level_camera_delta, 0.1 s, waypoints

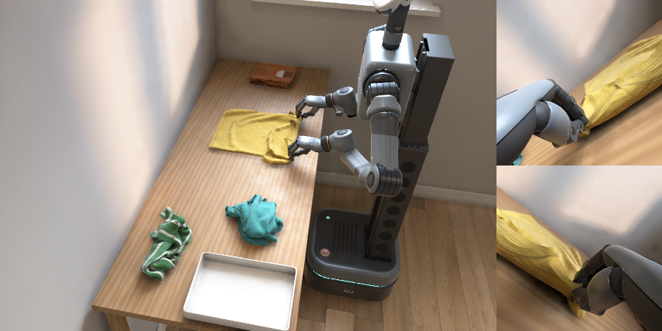R 250 1173 1664, -48 87 9, -86 -49 17, 0, tips 17 44 121, 24 58 124, 6 57 124, -13 53 121. L 198 1174 1393, -49 87 8, 85 49 -17, 0, tips 16 -50 119, 24 -54 124, 6 -55 124, -13 -50 121. Base. Camera 1208, 1 66 75, 100 -1 0

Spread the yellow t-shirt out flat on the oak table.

R503503500500500497501t504526486i498482492m500490496r500501500 L502503499499500497500t505480489i499516492m500507496r500499500 B500500500
